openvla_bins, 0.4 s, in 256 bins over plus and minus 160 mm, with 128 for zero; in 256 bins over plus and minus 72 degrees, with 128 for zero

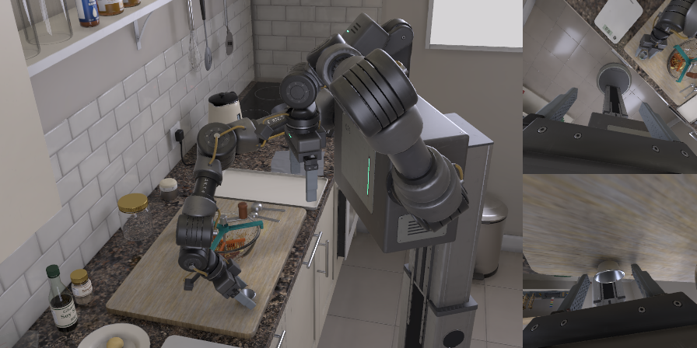R -41 317 1549, 60 60 53, -30 -45 84, 74. L 86 15 1212, 5 88 48, -21 -46 86, 110. Base. Camera 1063, -5 -88 -48

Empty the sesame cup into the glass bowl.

111 99 108 128 126 128 196 128 128 128 128 128 128 255 128 128 128
